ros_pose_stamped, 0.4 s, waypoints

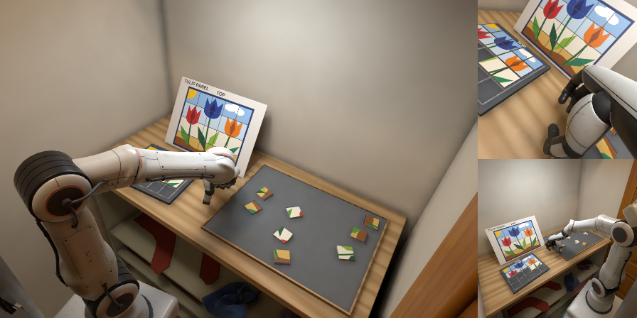R 511 -51 49, -3 18 -98, 98 19 1, 30, tips 23 31 157, 23 102 158, 9 62 105, -14 57 94, -30 55 84. Base. Camera -213 -435 858, 73 28 -62, 39 -92 4
pose: {position: {x: 0.5113, y: -0.0511, z: 0.0494}, orientation: {x: -0.632, y: -0.769, z: -0.061, w: 0.067}}
gripper: {position: 0.0297}
thumb: {thumb_x: 0.0227, thumb_y: 0.0310, thumb_z: 0.1571}
index: {index_x: 0.0231, index_y: 0.1020, index_z: 0.1584}
middle: {middle_x: 0.0091, middle_y: 0.0620, middle_z: 0.1053}
ring: {ring_x: -0.0140, ring_y: 0.0570, ring_z: 0.0935}
little: {little_x: -0.0302, little_y: 0.0555, little_z: 0.0842}
base: {forward: 0.0000, left: 0.0000, turn_left: 0.000}

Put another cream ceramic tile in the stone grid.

pose: {position: {x: 0.5109, y: -0.1272, z: 0.0494}, orientation: {x: -0.787, y: -0.612, z: -0.065, w: 0.046}}
gripper: {position: 0.0298}
thumb: {thumb_x: 0.0228, thumb_y: 0.0311, thumb_z: 0.1572}
index: {index_x: 0.0231, index_y: 0.1021, index_z: 0.1585}
middle: {middle_x: 0.0092, middle_y: 0.0620, middle_z: 0.1054}
ring: {ring_x: -0.0141, ring_y: 0.0571, ring_z: 0.0935}
little: {little_x: -0.0299, little_y: 0.0554, little_z: 0.0841}
base: {forward: -0.0001, left: 0.0003, turn_left: 0.000}
